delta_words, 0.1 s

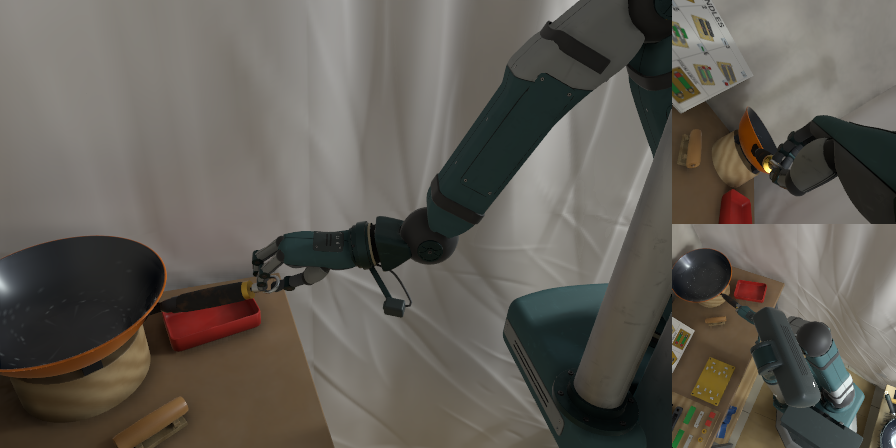R -90 460 587, -60 76 25, -80 -58 -15, 6, tips 15 37 123, 23 57 124, 6 58 124. Base. Camera 1468, 0 52 85, 100 -1 0

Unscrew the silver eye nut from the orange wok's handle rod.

R right 0 tipaway 0 close 2t500501500i500499500m500499499 B500500500
